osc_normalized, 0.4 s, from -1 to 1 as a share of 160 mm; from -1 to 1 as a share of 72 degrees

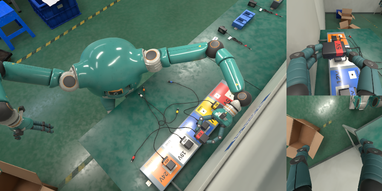R 336 -419 1001, 0 0 -100, 0 100 0, 126, tips 0 -75 146, 12 74 147, -12 74 147. L 561 330 992, 33 -83 -45, -93 -36 -1, 54, tips 0 35 145, 12 -37 146, -12 -35 146. Base. Camera 764 13 1841, -49 11 -86, 27 96 -3

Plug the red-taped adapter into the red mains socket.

[0.000, 0.000, 0.000, 0.000, 0.000, 0.000, -1.00, 0.000, 0.000, 0.000, 0.000, 0.000, 0.000, 0.000, 0.000, 0.000, 0.000, 0.000, 0.000, 0.000, 0.000, 0.000, 0.38, 0.000, 0.000, 0.000, 0.000, 0.000, 0.000, 0.000, 0.000, 0.000, -0.064, 0.070, 0.000]
